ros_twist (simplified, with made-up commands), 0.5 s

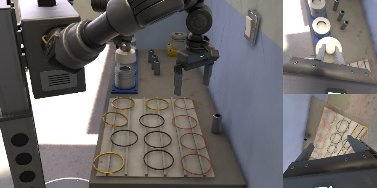R 417 -403 271, 0 0 -100, -97 -26 0, 110. L 391 178 202, 40 42 -82, 73 -68 0, 28. Base. Camera -39 -1139 700, 32 82 -47, 93 -36 2

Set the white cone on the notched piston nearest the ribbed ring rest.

right_twist: {linear: {x: 0.000, y: 0.000, z: 0.000}, angular: {x: 0.00, y: 0.00, z: 0.00}}
right_gripper: {position: 0.110}
left_twist: {linear: {x: -0.006, y: -0.006, z: -0.040}, angular: {x: 0.00, y: 0.00, z: 0.02}}
left_gripper: {position: 0.015}
cmd_vel: {linear: {x: 0.000, y: 0.000}, angular: {z: 0.000}}
